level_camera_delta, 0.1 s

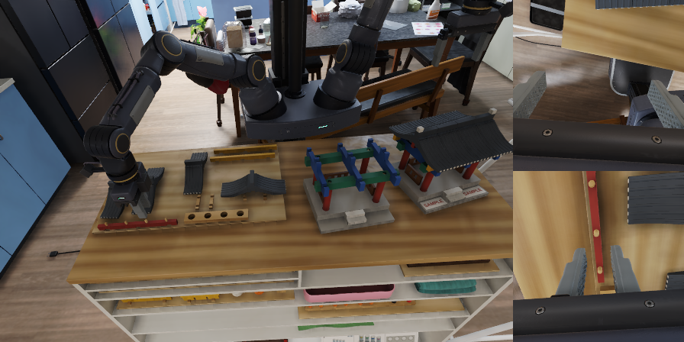R -346 571 494, 0 100 0, -3 0 100, 26. L 536 363 809, 0 100 0, -99 0 -14, 110. Base. Camera 650, -5 68 73, 100 8 0

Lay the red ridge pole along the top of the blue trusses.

R484504498500500500500 L500500500 B500500500
